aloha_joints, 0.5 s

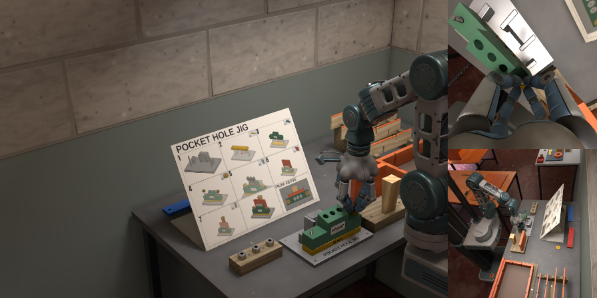R joints -72 87 -2 137 0 45 79, 359 93 96, 1 0 -100, -7 -100 0, 13, tips 0 -16 157, 16 0 157, 0 16 157, -16 0 157. Torso joints 577. Base. Camera -401 1237 926, 67 -60 -44, -68 -73 -4
[-1.251, 1.510, -0.038, 2.384, -0.005, 0.791, 1.381, 0.08, 0.000, -0.016, 0.157, 0.016, 0.000, 0.157, 0.000, 0.016, 0.157, -0.016, 0.000, 0.157, 0.577, 0.000, 0.000, 0.000]

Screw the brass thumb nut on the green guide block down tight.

[-1.236, 1.492, -0.007, 2.402, -0.001, 0.749, 2.136, 0.09, 0.000, -0.017, 0.159, 0.017, 0.000, 0.159, 0.000, 0.017, 0.159, -0.016, 0.000, 0.158, 0.575, 0.000, 0.000, 0.000]
